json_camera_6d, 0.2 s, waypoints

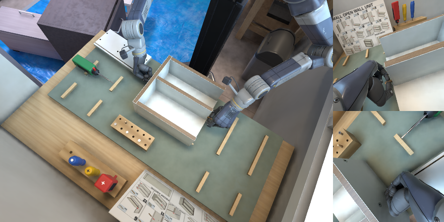R -66 -134 869, 68 65 35, -64 28 72, 0, tips 21 44 80, 17 49 125, 6 43 74, -10 40 67, -22 39 60. L 187 35 840, -37 18 91, 46 -82 35, 0, tips 17 -37 106, 19 -53 108, 6 -45 63, -11 -43 56, -22 -41 51. Base. Camera 840, 7 -35 -93
{"right": {"position": [-0.066, -0.134, 0.869], "rotation": [-0.366, 0.709, -0.603, -0.638, 0.280, 0.718], "gripper": 0.000, "thumb": [0.021, 0.044, 0.080], "index": [0.017, 0.049, 0.125], "middle": [0.006, 0.043, 0.074], "ring": [-0.010, 0.040, 0.067], "little": [-0.022, 0.039, 0.060]}, "left": {"position": [0.187, 0.035, 0.840], "rotation": [-0.805, -0.549, -0.224, 0.460, -0.817, 0.348], "gripper": 0.000, "thumb": [0.017, -0.037, 0.106], "index": [0.019, -0.053, 0.108], "middle": [0.006, -0.045, 0.063], "ring": [-0.011, -0.043, 0.056], "little": [-0.022, -0.041, 0.051]}, "base": [0.000, 0.000, 0.000]}

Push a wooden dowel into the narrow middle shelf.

{"right": {"position": [-0.061, -0.131, 0.869], "rotation": [-0.364, 0.710, -0.603, -0.632, 0.287, 0.720], "gripper": 0.000, "thumb": [0.021, 0.044, 0.081], "index": [0.017, 0.048, 0.125], "middle": [0.006, 0.043, 0.074], "ring": [-0.010, 0.040, 0.067], "little": [-0.023, 0.039, 0.060]}, "left": {"position": [0.183, 0.033, 0.843], "rotation": [-0.803, -0.551, -0.227, 0.461, -0.816, 0.347], "gripper": 0.000, "thumb": [0.022, -0.050, 0.100], "index": [0.022, -0.040, 0.099], "middle": [0.006, -0.045, 0.063], "ring": [-0.011, -0.043, 0.056], "little": [-0.022, -0.041, 0.051]}, "base": [0.000, 0.000, 0.000]}
